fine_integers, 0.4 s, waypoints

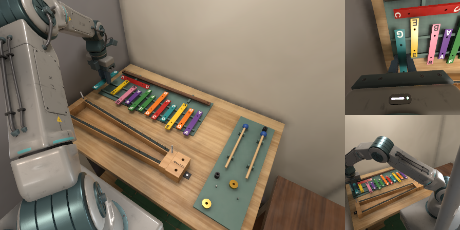R 519 422 891, 0 0 -100, 4 -100 0, 20. Camera 67 -213 1436, 58 36 -73, 53 -85 1
51903,42199,89132,31393,624,-67,2011

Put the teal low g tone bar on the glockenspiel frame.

39463,31658,90111,31320,105,-173,1302
